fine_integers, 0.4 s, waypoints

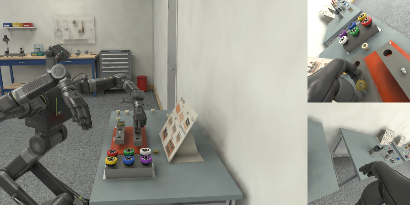R 474 -430 321, 0 0 -100, 88 -47 0, 96, tips 15 -12 123, 21 106 124, 4 106 125, -13 107 122, -28 104 102. L 526 108 92, -1 1 -100, -41 91 1, 21, tips 15 -29 124, 25 -64 126, 6 -64 125, -10 -43 56, -22 -42 51. Base. Camera 1073 -1407 706, -27 93 -26, 96 28 -1
47399,-43038,32121,-26909,-16130,9,9600,1495,-1204,12306,2111,10565,12424,395,10633,12532,-1254,10668,12163,-2815,10436,10223,52636,10790,9241,6603,-30672,-104,2056,1527,-2854,12409,2484,-6397,12560,627,-6423,12462,-1005,-4308,5561,-2184,-4182,5082,0,0,0

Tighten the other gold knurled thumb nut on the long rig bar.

47403,-43097,32084,-26913,-16130,-7,9600,1492,-1200,12307,2112,10562,12425,393,10631,12533,-1256,10665,12164,-2816,10434,10224,52594,10606,9315,-2585,-31276,17,606,1845,-5360,11508,2185,-5108,12065,527,-5422,12063,-1019,-4337,5543,-2144,-4181,5079,23,10,3
